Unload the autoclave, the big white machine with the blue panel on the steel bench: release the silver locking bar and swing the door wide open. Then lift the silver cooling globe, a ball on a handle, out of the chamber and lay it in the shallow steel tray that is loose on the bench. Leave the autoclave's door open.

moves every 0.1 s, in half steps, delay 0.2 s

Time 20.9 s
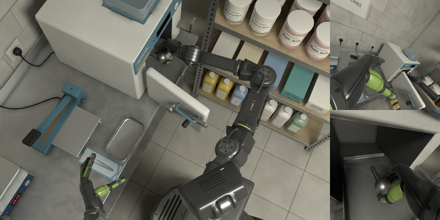C570 R503861446460591495471493595047t515512625i521577625m504572626r488571622l473574609e599811392 L461772299552538577581506442096t515512623i521394624m504394625r487393622l472396602e434823217

Rt501521497i500489498m500497498r500499500
Rt502533493i500484497m500493497
Rt503533492i499483497m500491497
Rt503533492i499480496m501488497r500498500l500497500
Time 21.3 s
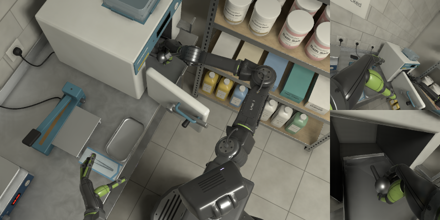C570 R503861445460592494471493595043t515515624i521575625m504571625r488568622l473571609e599811392 L461772299552538577581506442096t515512623i521394624m504394625r487393622l472396602e434823217

Ri499479495m501487496
Rt502524495i499483497m501489497
Rt502523495i499485497m500490497
hold
R501496496
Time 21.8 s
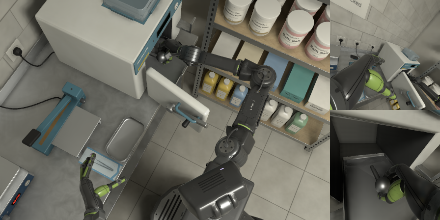C570 R503861446460591494471493595042t515516624i521575625m504571626r488566622l472568609e599811392 L461772299552538577581506442096t515512623i521394624m504394625r487393622l472396602e434823217

hold
hold
R503486494 Lt500495501i500505501m500506500r500506500l500504502
R507474491 L502498500t500489501i500512501m500512500r500512500l500509505
